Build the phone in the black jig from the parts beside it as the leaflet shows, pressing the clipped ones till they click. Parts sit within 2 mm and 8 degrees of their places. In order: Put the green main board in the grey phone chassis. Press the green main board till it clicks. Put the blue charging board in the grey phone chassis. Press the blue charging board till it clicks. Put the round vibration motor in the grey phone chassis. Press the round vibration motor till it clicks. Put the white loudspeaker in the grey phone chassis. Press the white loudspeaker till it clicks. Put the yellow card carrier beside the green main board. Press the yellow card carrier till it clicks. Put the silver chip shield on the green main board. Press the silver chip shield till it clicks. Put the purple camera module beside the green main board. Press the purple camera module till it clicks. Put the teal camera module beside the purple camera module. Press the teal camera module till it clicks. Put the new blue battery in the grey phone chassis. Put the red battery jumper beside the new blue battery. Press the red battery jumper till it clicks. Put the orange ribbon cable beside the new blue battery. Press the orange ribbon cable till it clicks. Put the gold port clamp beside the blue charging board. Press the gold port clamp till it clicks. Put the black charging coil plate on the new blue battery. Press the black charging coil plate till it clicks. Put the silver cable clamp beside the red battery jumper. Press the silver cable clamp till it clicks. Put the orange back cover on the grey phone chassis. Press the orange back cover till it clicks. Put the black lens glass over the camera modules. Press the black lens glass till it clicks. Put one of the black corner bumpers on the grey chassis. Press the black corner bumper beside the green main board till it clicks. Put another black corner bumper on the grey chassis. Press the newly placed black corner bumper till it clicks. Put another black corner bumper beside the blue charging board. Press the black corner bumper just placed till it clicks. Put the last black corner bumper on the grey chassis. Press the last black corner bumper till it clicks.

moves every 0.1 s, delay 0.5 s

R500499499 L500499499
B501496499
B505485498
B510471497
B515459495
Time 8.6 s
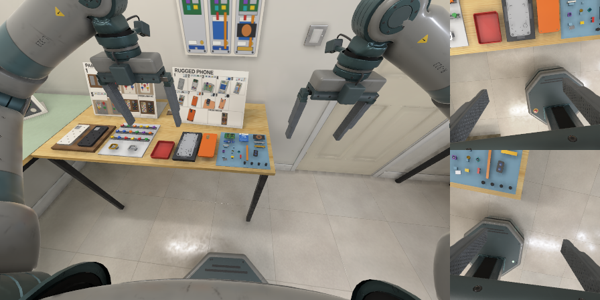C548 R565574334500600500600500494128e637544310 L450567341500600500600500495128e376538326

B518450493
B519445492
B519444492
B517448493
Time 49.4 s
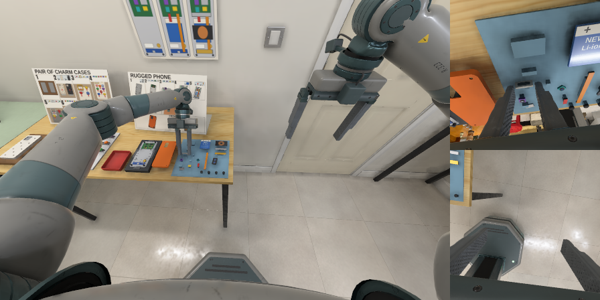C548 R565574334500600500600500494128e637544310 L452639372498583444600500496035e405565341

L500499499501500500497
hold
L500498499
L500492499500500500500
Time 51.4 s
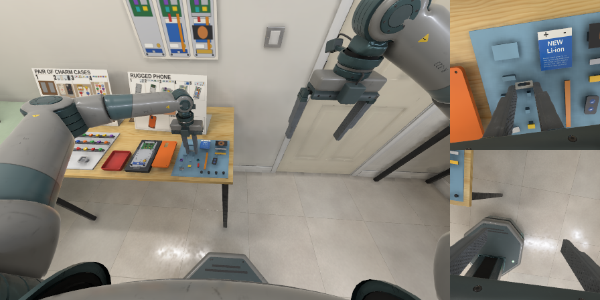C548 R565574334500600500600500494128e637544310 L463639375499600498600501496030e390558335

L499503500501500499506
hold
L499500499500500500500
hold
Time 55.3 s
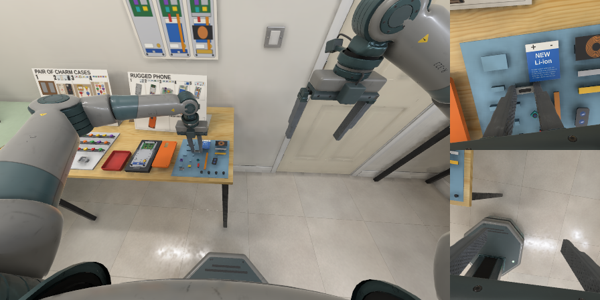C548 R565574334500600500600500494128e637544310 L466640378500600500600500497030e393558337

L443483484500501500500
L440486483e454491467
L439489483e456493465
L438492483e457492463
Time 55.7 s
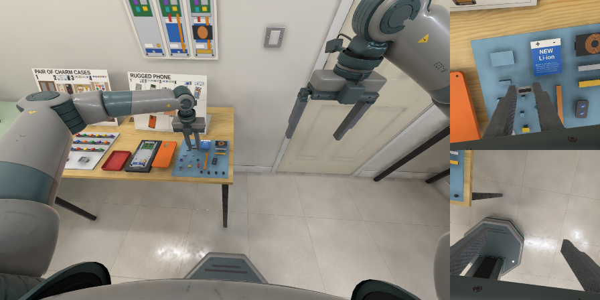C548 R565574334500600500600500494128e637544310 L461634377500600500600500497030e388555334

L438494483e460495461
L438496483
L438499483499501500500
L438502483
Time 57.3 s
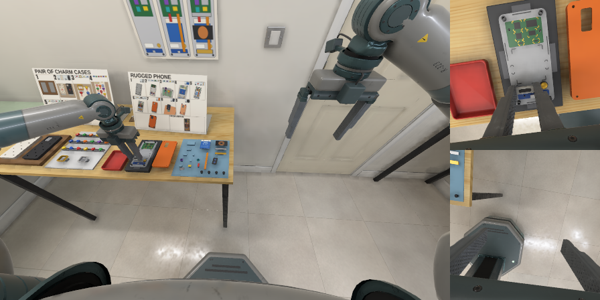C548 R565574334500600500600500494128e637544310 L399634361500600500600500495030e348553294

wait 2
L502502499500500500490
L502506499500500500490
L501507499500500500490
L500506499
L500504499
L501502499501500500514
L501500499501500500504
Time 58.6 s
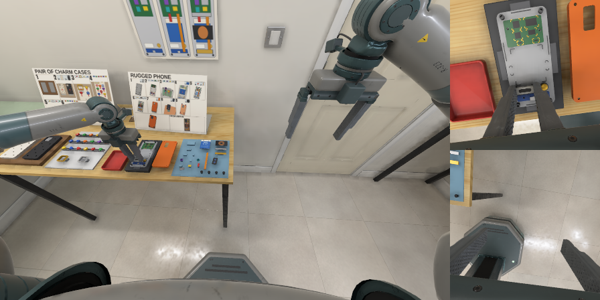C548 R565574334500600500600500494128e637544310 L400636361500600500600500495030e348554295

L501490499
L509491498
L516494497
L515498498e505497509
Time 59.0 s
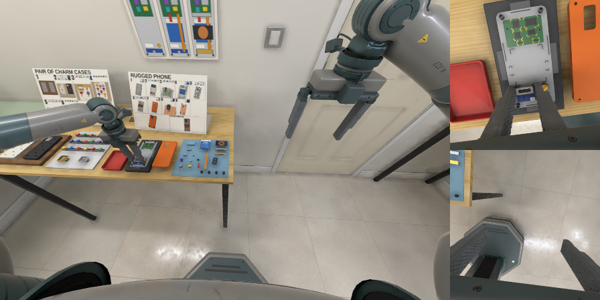C548 R565574334500600500600500494128e637544310 L400637361500600500600500495033e348554295

hold
L503499499
L501499499500500500492
L501498499
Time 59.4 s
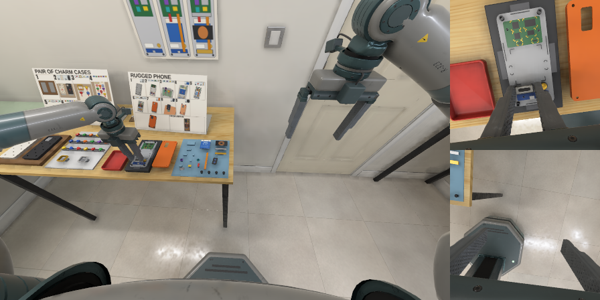C548 R565574334500600500600500494128e637544310 L401634361500600500600500495033e349553295

L501499499
L501501499
L500504499
L500507499
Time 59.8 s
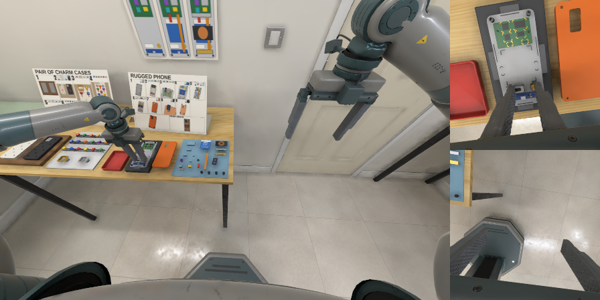C548 R565574334500600500600500494128e637545310 L404635361500600500600500495030e349553296

L500508499
L501506499
hold
L500502499
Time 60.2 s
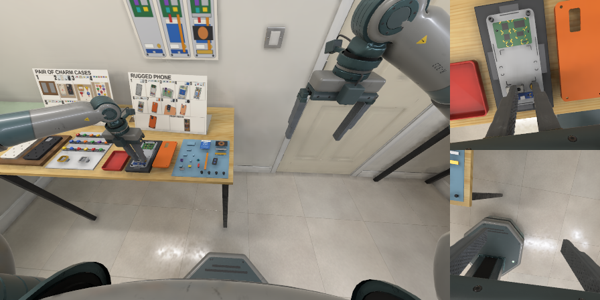C548 R565574334500600500600500494128e637545310 L404635361500600500600500495025e349553297

L500500499
L500499499
hold
hold
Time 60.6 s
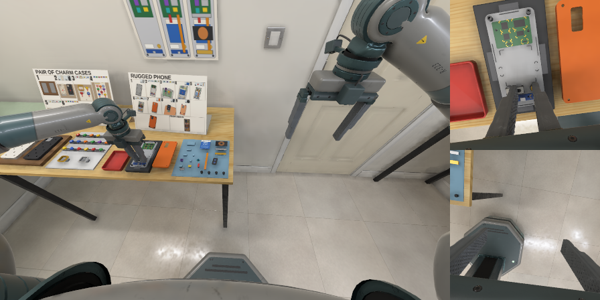C548 R565574334500600500600500494128e637545311 L404637361500600501600500495025e349554297

L501495499
L502490499
L509483498
L519478497500500500496
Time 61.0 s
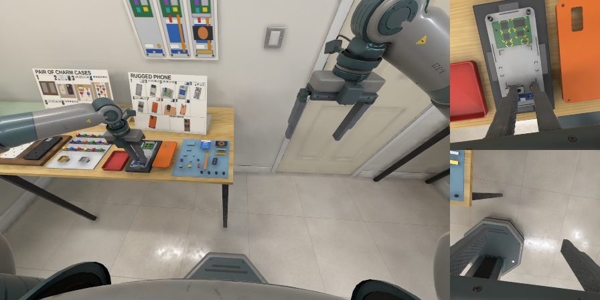C548 R565574334500600500600500494128e637545310 L404637361500600500600500495025e350554297

L535479496
L549482495500501500500
L558488493e524495535
L563492493
L564496492
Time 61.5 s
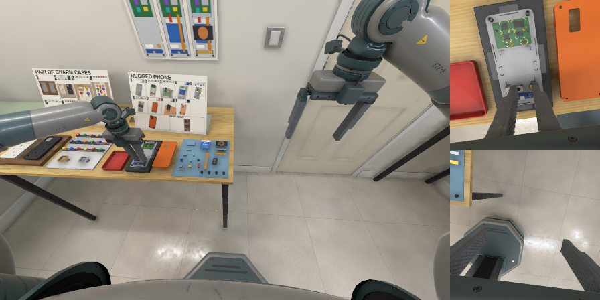C548 R565574334500600500600500494128e637544310 L405633360500600500600500495025e350552297

L564499492500501500500
L563504492
L562507493
L559512493e541508536
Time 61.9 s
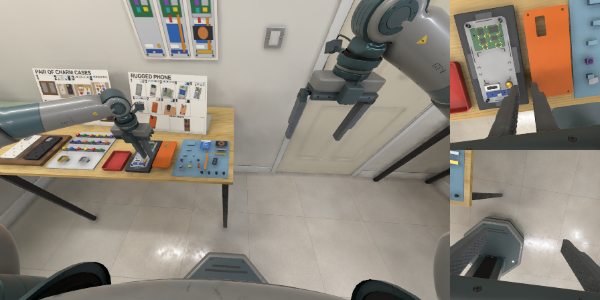C548 R565574334500600500600500494128e637544310 L421628359500600500600500494021e357551307

L553516494500501499500e538509531
L539519495
L525519496
L512512498
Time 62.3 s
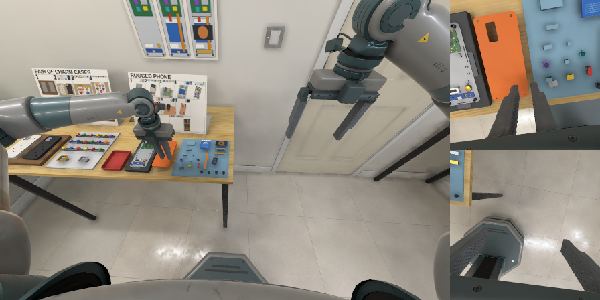C548 R565574334500600500600500494128e637544310 L442628357499600500600501493021e369551320

L504506498
hold
hold
hold
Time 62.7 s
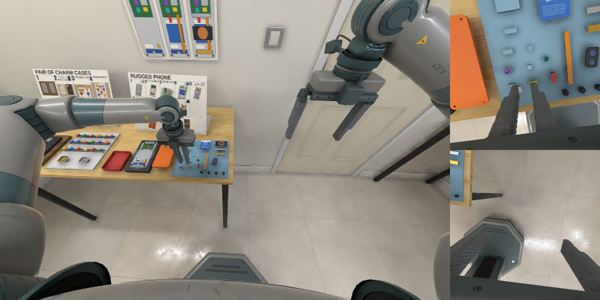C548 R565574334500600500600500494128e637544310 L459634355499600500600501493021e380555329

hold
hold
hold
L499500499
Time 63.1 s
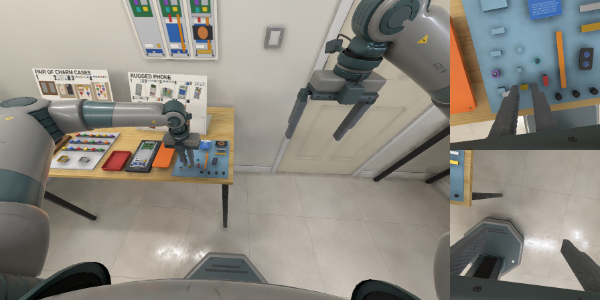C548 R565574334500600500600500494128e637544310 L461636355500600500600500492021e381556330

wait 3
L499504500500499500500
L499508500
L499509500
L500506500
L500503499
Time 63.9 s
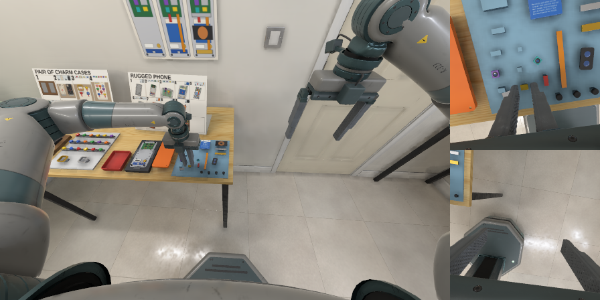C548 R565574334500600500600500494128e637544310 L461636355500600500600500492021e380556329

hold
hold
hold
L500499499500500500497
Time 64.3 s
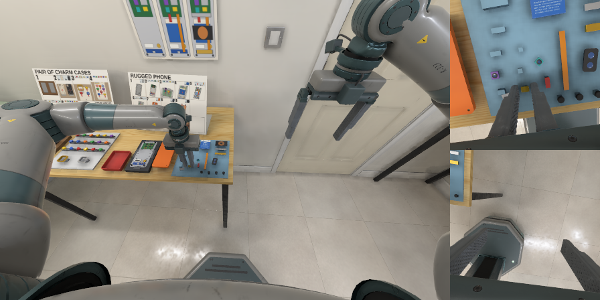C548 R565574334500600500600500494128e637544310 L460639355500600500600500493021e380558329

hold
hold
L500499499500500500497
hold
L500499499500500500497
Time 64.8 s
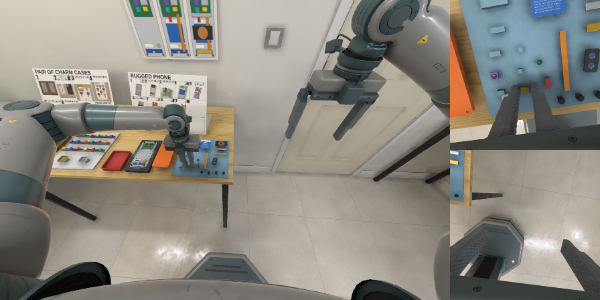C548 R565574334500600500600500494128e637544310 L460640355500600500600500493021e380558329

hold
hold
L500497499
L500493499
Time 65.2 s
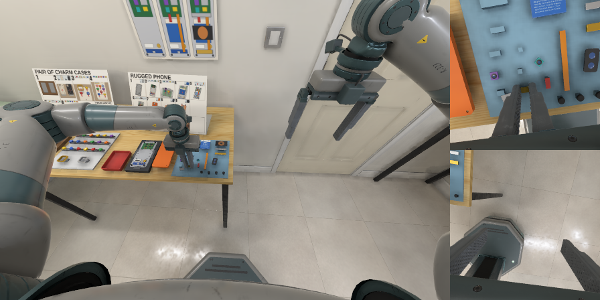C548 R565574334500600500600500494128e637544310 L460640355500600500600500493015e381558329

L495486502
L488479506
L475475513
L461476519500499500500
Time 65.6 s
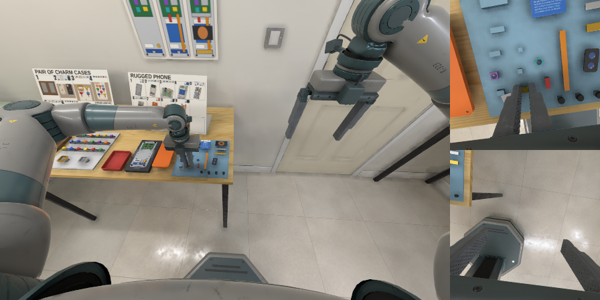C548 R565574334500600500600500494128e637544310 L460639355500600500600500493014e381558329

L450479525
L444483528
L442488530e476491479
L441492530
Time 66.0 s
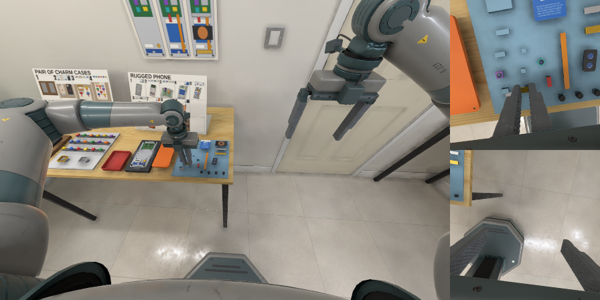C548 R565574334500600500600500494128e637544310 L457634357500600500600500493014e378555328

L441495531
L441498530
L442503529
L445509528
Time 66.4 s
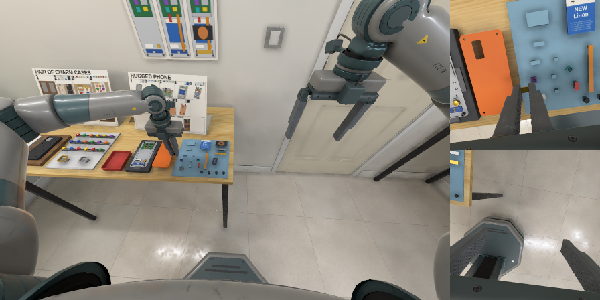C548 R565574334500600500600500494128e637544310 L440628366501600500600499494014e369552320

L455514523
L468517516501499501500
L482516509
hold
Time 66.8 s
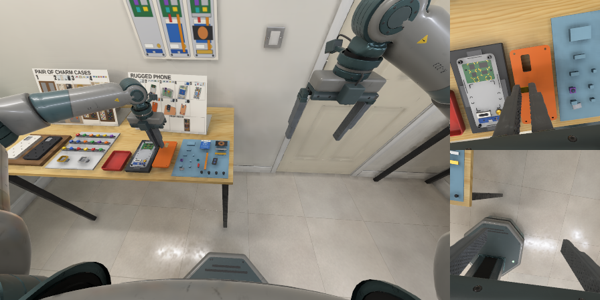C548 R565574334500600500600500494128e637544310 L420627377501600499600499494014e363551314

hold
L500500499
hold
hold
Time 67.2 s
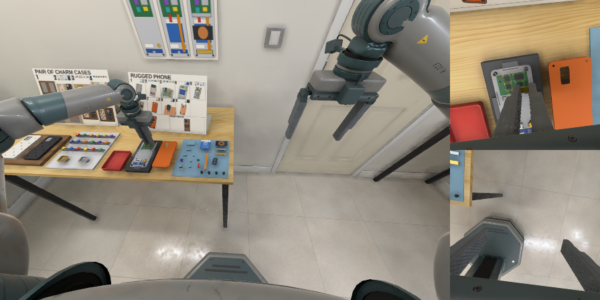C548 R565574334500600500600500494128e637544310 L408633383501600500600499495014e361554312

L500503499500500500493
L499506500500499500493
L499507500500499500493
L500506499
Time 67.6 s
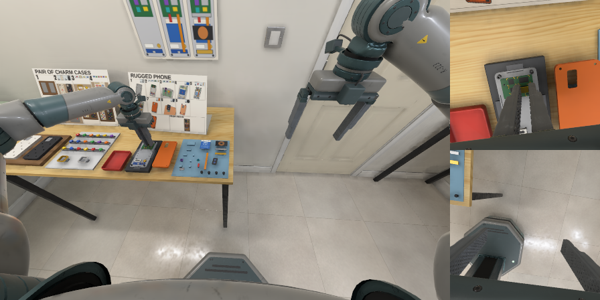C548 R565574334500600500600500494128e637544310 L407634384500600500600500495014e361554312

hold
L500501499500500500514
L500500499500500500506
L500499499
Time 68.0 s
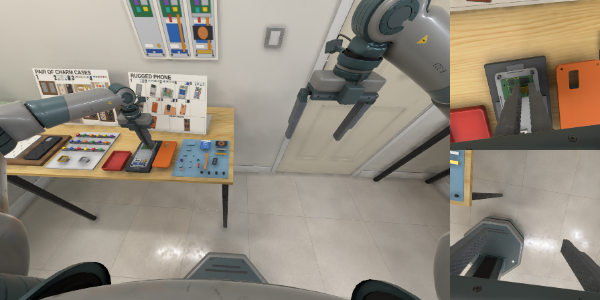C548 R565574334500600500600500494128e637544310 L407636384500600500600500496013e361555313

L501495499
L501492499
L500491496
L500494493
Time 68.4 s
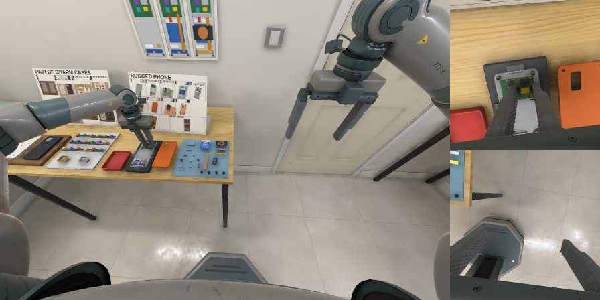C548 R565574334500600500600500494128e637544310 L407637384500600500600500496019e361555313

L500497493
hold
hold
L501499499500500500481
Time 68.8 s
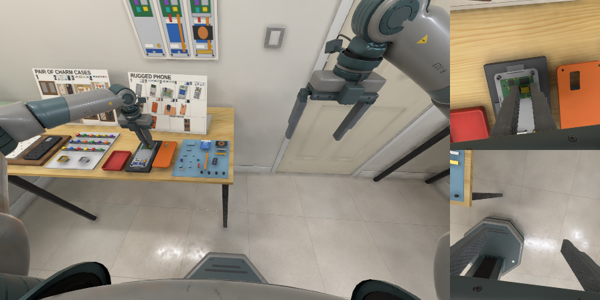C548 R565574334500600500600500494128e637544310 L407635384500600500600500496019e361555312

hold
hold
L500499499
L500500499
